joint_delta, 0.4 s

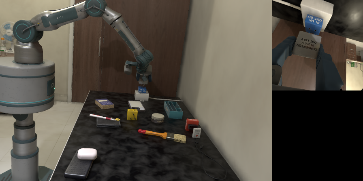R joints 8 60 76 56 67 -131, 685 103 954, -1 77 -64, -100 1 2, 62. Torso joints 266. Base. Camera 540 -1467 1309, 8 96 -27, 99 -6 10

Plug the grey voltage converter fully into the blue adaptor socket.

R499509496500491494491 B500500500
